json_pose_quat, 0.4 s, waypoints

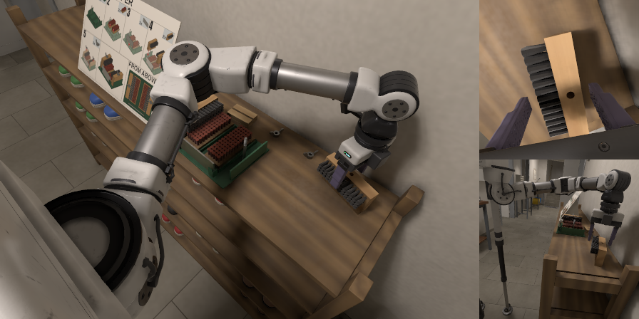R 718 -148 85, 0 -1 -100, 96 -27 0, 74. Base. Camera 265 -187 595, 48 38 -79, 66 -75 4
{"arm": {"position": [0.718, -0.148, 0.085], "rotation": [0.004, 0.796, 0.605, -0.005], "gripper": 0.074}, "base": [0.000, 0.000, 0.000]}

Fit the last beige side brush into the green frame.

{"arm": {"position": [0.718, -0.148, 0.059], "rotation": [0.000, 0.795, 0.607, -0.002], "gripper": 0.080}}
